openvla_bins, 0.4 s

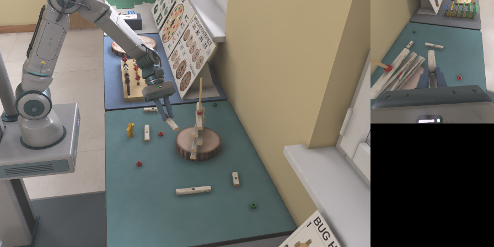R -65 -26 1272, 33 94 -8, -87 27 -41, 18. Camera 910, 2 -81 -59

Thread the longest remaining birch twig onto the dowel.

153 65 97 129 84 97 28
